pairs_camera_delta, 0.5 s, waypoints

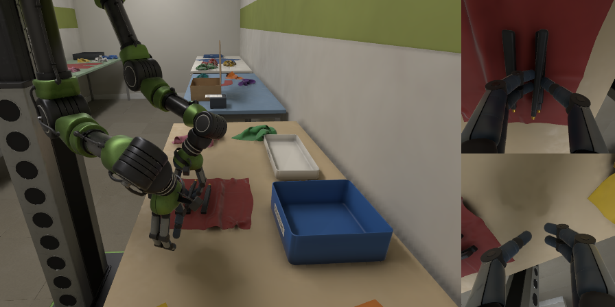R -135 195 675, 1 91 41, -34 38 -86, 20, tips 0 -19 146, 12 18 147, -12 18 147. L -128 123 930, 0 91 41, -100 -2 4, 7, tips 0 12 145, 12 -12 146, -12 -13 147. Base. Camera 524, 0 -91 -40

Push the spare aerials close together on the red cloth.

R: position x=+0 y=+0 z=+0 grip=+1 thumb thumb_x=+0 thumb_y=+0 thumb_z=-1 index index_x=+0 index_y=+0 index_z=+0 middle middle_x=+0 middle_y=+1 middle_z=-1 | L: position x=+10 y=-1 z=+1 rotation rx=+0.1 ry=-2.8 rz=-1.1 grip=-7 thumb thumb_x=+0 thumb_y=-10 thumb_z=-4 index index_x=+0 index_y=+9 index_z=-4 middle middle_x=+0 middle_y=+10 middle_z=-4 | base forward=+0 left=+0 turn_left=+0.0
